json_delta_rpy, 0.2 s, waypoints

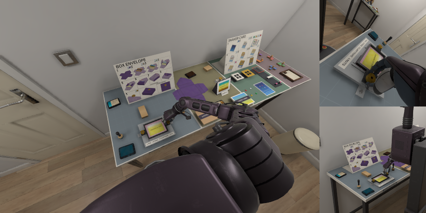R 354 -234 38, 0 -1 -100, 20 98 -1, 20, tips 13 25 104, 20 58 105, 5 58 105, -8 34 55, -18 33 50. Base. Head -29 57. Camera 113 -36 711, 47 -26 -84, -48 -88 0

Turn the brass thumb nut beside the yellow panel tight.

{"arm": {"position": {"x": 0.4, "y": 0.5, "z": 1.4}, "rotation": {"roll": 0.8, "pitch": 0.1, "yaw": 14.5}, "grip": 0.03, "thumb": {"thumb_x": 4.0, "thumb_y": 33.0, "thumb_z": -17.0}, "index": {"index_x": -3.0, "index_y": -20.0, "index_z": -7.0}, "middle": {"middle_x": -1.0, "middle_y": -18.0, "middle_z": -8.0}, "ring": {"ring_x": 0.0, "ring_y": -0.2, "ring_z": -2.8}, "little": {"little_x": 1.0, "little_y": 0.0, "little_z": -2.0}}, "base": {"forward": -0.1, "left": -0.2, "turn_left": 0.0}}
